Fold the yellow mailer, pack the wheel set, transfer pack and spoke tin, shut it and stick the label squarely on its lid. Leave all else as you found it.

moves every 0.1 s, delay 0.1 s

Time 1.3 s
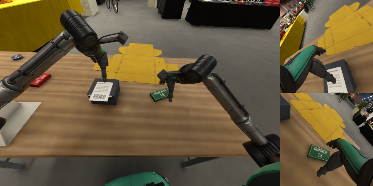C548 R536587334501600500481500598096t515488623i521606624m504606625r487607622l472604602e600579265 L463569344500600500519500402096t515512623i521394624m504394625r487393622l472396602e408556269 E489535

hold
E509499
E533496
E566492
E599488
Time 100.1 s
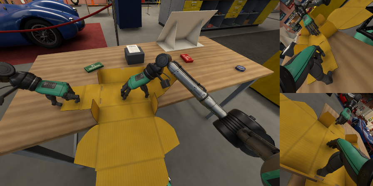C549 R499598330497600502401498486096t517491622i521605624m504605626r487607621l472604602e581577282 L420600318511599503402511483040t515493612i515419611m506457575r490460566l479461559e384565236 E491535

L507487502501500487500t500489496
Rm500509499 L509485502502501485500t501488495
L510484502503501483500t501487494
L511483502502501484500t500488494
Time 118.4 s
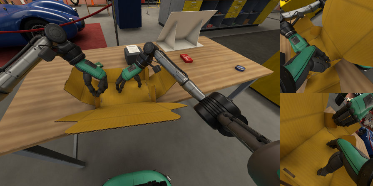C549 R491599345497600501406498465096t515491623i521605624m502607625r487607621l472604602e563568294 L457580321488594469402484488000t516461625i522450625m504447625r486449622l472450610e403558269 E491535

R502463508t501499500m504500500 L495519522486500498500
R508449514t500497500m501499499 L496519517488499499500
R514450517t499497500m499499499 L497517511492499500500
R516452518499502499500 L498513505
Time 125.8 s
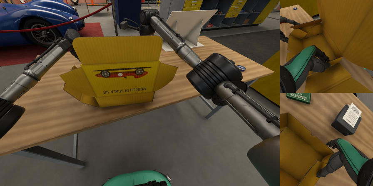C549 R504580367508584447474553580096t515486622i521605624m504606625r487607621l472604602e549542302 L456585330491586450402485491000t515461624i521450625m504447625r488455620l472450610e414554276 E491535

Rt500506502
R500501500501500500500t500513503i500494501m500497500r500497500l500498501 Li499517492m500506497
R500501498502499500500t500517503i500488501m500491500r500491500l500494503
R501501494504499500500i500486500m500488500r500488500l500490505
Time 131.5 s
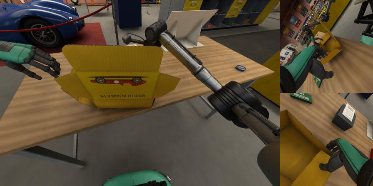C549 R507584353502594465477535591056t516511624i521580625m504583625r487576622l473578609e572559296 L412564325524595521403525501062t515492624i521415625m504415625r487414622l473412609e379547240 E491535

hold
hold
hold
hold
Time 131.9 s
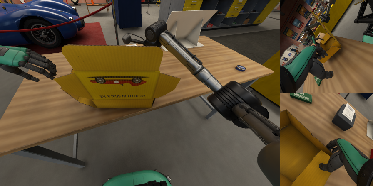C549 R507584353502594465477535591056t516511624i521580625m504583625r487576622l473578609e572559296 L409565324527594522404527501062t515492624i521415625m504415625r487414622l473412609e379548239 E491535

L501499500
hold
L501500500
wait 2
L506514501500502496500
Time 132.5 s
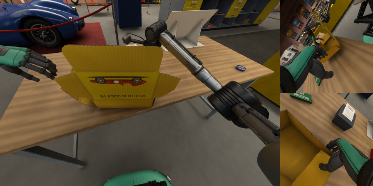C549 R507584353502594465477535591056t516511624i521580625m504583625r487576622l473578609e572559296 L409565324527594522404527501062t515492624i521415625m504415625r487414622l473412609e379548239 E491535

L512526503500503492500
L521524503499502492500
L530511503497501495500
L537498502492501496500
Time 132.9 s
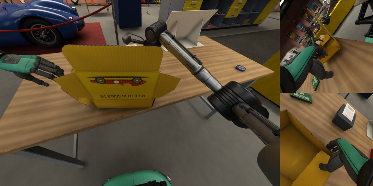C549 R507584353502593465477535591056t516510624i521580625m504583625r487576622l473578609e572559296 L415573325535591520406535503062t515492624i521415625m504415625r487414622l473412609e380552239 E491535

L542490502487501496500e509502519
L543489503486500495500e510501520
L542491503487500493500e511504518
L539495501490500492500
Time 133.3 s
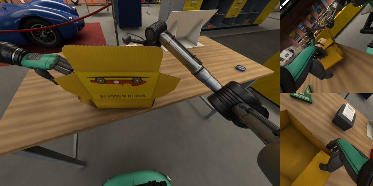C549 R507584353502593465477535591056t516510624i521580626m504583625r487576622l473578609e572559296 L432570326542591505409542498062t515492624i521415625m504414625r487414622l473412609e384554246 E491535

L535501501493499492500
L532509501496499492500
L529514500499500492500
L525516500500500496500
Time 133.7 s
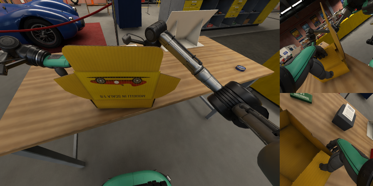C549 R507584353502593465477535591056t516510624i521580626m504583625r487576622l473578609e572559296 L448570326552585495415552493062t515492624i521415625m504415625r487414622l473412609e388558251 E491535

L522516501500500501500
L519516501500500506500
L516515500500501509500
L509509500m500498500
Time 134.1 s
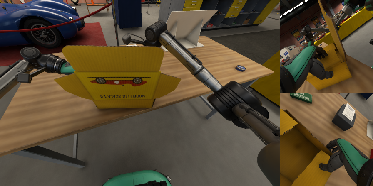C549 R507584353502594465477535591056t516510624i521580626m504583625r487576622l473578609e572559296 L458577326552585494415552493062t515492624i521415625m504416625r487414622l473412609e391562252 E491535

L503503500500500502500
hold
Lm499500501
L501501500500500501500i500503500m499502501r500503500l500503500
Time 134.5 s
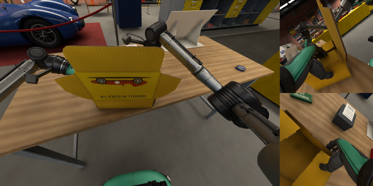C549 R507584353502593465477535591056t516511624i521580626m504583625r487576622l473578609e572559296 L460579326547588494412547493064t515493624i521415625m504414625r487414622l473412609e392562253 E491535

L501503500496501505500i500509500m500508500r500509500l500509500
L501505500492501509500t500497500i500501500m500501500r500505500l500505500
L501507500491501512500t501491500i500501500m500501499e504488514
L500506500491502513500m500499500r501501500
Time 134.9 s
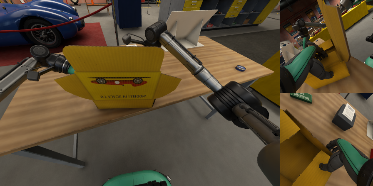C549 R507584353502593465477535591056t516511624i521580626m504583625r487576622l473578609e572559296 L460581326541590488409540491059t515493624i521420625m504417625r487420622l473419609e393561255 E491535

L500506500491503514500
L500507500491503513500t500493500i500504500m500503500r500501500
L500508500491503511500l500503500
L499507500492503509500
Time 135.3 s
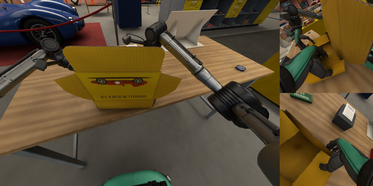C549 R507584353502593465477535591056t516511624i521580626m504583625r487576622l473578609e572559296 L459584326522594475403521491051t515485624i521420625m504417625r488420622l473418609e396556262 E491535

L499505500495502506500t500495500i500504500m500504500l500505500
L500502500498501502500t500495500l500504500
Lt500495499i500503500m500504500l500504500
Lt500494499i500503500m500504500r500501500l500504500
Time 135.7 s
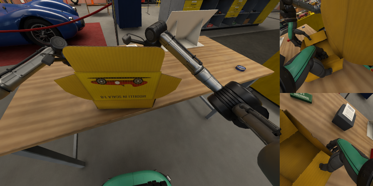C549 R507584353502593465477535591056t516511624i521580626m504583625r487576622l473578609e572559296 L459586325513593467401511492043t515480624i521425625m504421625r487420621l473423609e399555266 E491535

Lt500493499i500504500m500505500
Lt500492499i500504499m500505499r500501500l500502500
Lt500490498i500504499m500505499r500501500l500502500
Lt500489498i500504499m500505499r500502500l500502500
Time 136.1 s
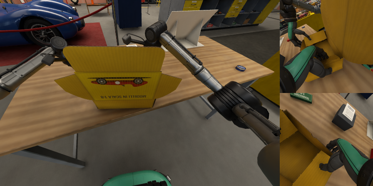C549 R507584353502593465477535591056t516511624i521580626m504583625r487576622l473578609e572559296 L459586325513593467401511493038t516479624i521429625m504423625r487421621l473427609e400555266 E491535

Lt500488498i500504500
Lt500491499l500502500
R500500500501500500500 Lt500495500i500502500m500503500r500501500l500502500
Lt500498500i500501500l500502500
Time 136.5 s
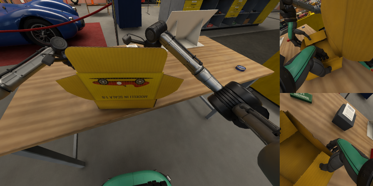C549 R507584353502593465477535591056t515511624i521580626m504583625r487576622l473578609e572559295 L459586325513593467401511493031t516474624i521431625m504426625r487422622l473429609e399555266 E491535

L500501500499500501500t500494498i500503499m500503499r500501500
L499504500496501503500t500487497i500506499m500505499r500502500
L499507500493501504500t501484496i500508498r500502500
L498508501492501504500t501485496m501505499r500503500
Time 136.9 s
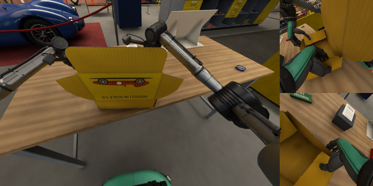C549 R507584353502594465477534591056t515511624i521580626m504583625r487576622l473578609e572559296 L459586325512593464401510493029t516473624i521432625m504427625r487424622l473430609e400554267 E491535

L497510501493502504500t500484496i500509498m501507499l500501500
L496511500493502504500r500503500l499502500
L496512500492501503500t498487497i499509498m500507499
L495514500491501503500i499510497m500507498r500503500
